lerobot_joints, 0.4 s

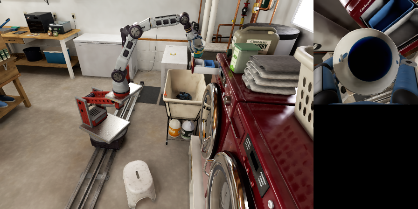R joints -25 20 62 3 68 129, 902 299 1320, 44 27 -86, -16 -92 -37, 88, tips 19 -51 147, 18 53 147, -18 51 147, -18 -50 146. Torso joints 374. Base. Camera 1354 -1131 1785, -41 70 -58, 86 51 1
{"j1.pos": -25.2, "j2.pos": 19.8, "j3.pos": 61.7, "j4.pos": 3.2, "j5.pos": 67.5, "j6.pos": 129.1, "grip.pos": 70, "thumb_x.pos": 18.7, "thumb_y.pos": -51.4, "thumb_z.pos": 146.6, "index_x.pos": 18.4, "index_y.pos": 52.8, "index_z.pos": 146.7, "middle_x.pos": -18.4, "middle_y.pos": 50.8, "middle_z.pos": 146.7, "ring_x.pos": -18.4, "ring_y.pos": -50.2, "ring_z.pos": 146.4, "t1.pos": 374.4, "forward.pos": 0.0, "left.pos": 0.0, "turn_left.pos": 0.0}

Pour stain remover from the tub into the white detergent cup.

{"j1.pos": -23.2, "j2.pos": 24.4, "j3.pos": 55.5, "j4.pos": 4.9, "j5.pos": 72.3, "j6.pos": 136.5, "grip.pos": 58, "thumb_x.pos": 18.7, "thumb_y.pos": -17.4, "thumb_z.pos": 141.4, "index_x.pos": 18.9, "index_y.pos": -3.8, "index_z.pos": 131.8, "middle_x.pos": -17.9, "middle_y.pos": -4.8, "middle_z.pos": 131.3, "ring_x.pos": -17.9, "ring_y.pos": 3.8, "ring_z.pos": 131.3, "t1.pos": 374.5, "forward.pos": -0.1, "left.pos": 0.1, "turn_left.pos": 0.0}
